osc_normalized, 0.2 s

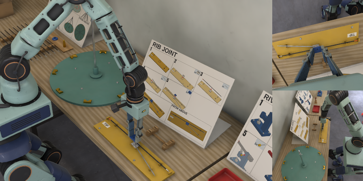R 328 -314 63, -1 1 -100, -5 100 1, 29. Base. Camera -413 -1257 1217, 49 62 -62, 78 -62 0

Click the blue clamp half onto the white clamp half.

[-0.016, -0.031, -0.033, -0.001, -0.012, -0.046, 1.00, 0.000, 0.000, 0.000]
